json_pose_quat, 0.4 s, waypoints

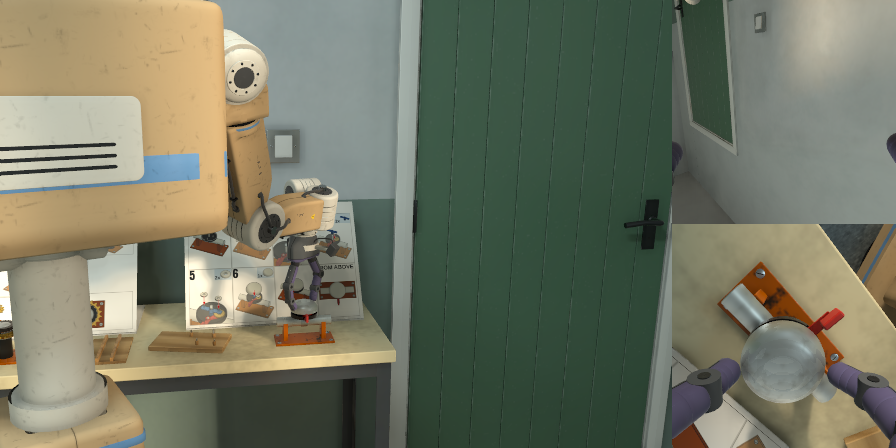R 261 -556 95, 0 0 -100, -38 93 0, 56, tips 0 -36 146, 0 36 147. L 348 254 617, 32 -94 -7, 94 32 -4, 126, tips 0 75 146, 0 -74 147. Base. Camera -893 153 553, 81 -55 -21, -57 -82 1
{"right": {"position": [0.261, -0.556, 0.095], "rotation": [0.002, -0.192, 0.981, -0.001], "gripper": 0.056, "thumb": [0.000, -0.036, 0.146], "index": [0.000, 0.036, 0.147]}, "left": {"position": [0.348, 0.254, 0.617], "rotation": [0.547, 0.414, 0.603, -0.408], "gripper": 0.126, "thumb": [0.000, 0.075, 0.146], "index": [0.000, -0.074, 0.147]}, "base": [0.000, 0.000, 0.000]}

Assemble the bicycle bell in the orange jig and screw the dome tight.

{"right": {"position": [0.261, -0.556, 0.093], "rotation": [0.001, -0.450, 0.893, 0.000], "gripper": 0.035, "thumb": [0.000, -0.031, 0.146], "index": [0.000, 0.031, 0.147]}}
